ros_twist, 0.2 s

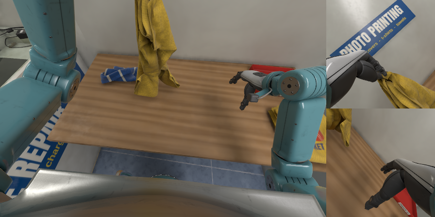R 468 -252 172, 9 1 -100, 99 13 9, 96, tips 15 -12 123, 21 106 124, 4 106 125. L 532 80 473, 57 -19 -80, -76 24 -60, 0, tips 6 -47 122, 21 -44 123, 4 -63 125. Base. Head 5 58. Camera 130 5 569, 53 5 -85, 9 -100 0

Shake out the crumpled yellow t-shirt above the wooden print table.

right_twist: {linear: {x: 0.000, y: 0.000, z: 0.000}, angular: {x: 0.00, y: 0.00, z: 0.00}}
right_gripper: {position: 0.096}
right_thumb: {thumb_x: 0.000, thumb_y: 0.000, thumb_z: 0.000}
right_index: {index_x: 0.000, index_y: 0.000, index_z: 0.000}
right_middle: {middle_x: 0.000, middle_y: 0.000, middle_z: 0.000}
left_twist: {linear: {x: 0.001, y: -0.028, z: 0.184}, angular: {x: -0.07, y: -0.27, z: -0.06}}
left_gripper: {position: 0.000}
left_thumb: {thumb_x: 0.000, thumb_y: 0.000, thumb_z: 0.000}
left_index: {index_x: 0.000, index_y: 0.000, index_z: 0.000}
left_middle: {middle_x: 0.000, middle_y: 0.000, middle_z: 0.000}
cmd_vel: {linear: {x: 0.000, y: 0.000}, angular: {z: 0.00}}
head: {pan: 0.00, tilt: 0.00}
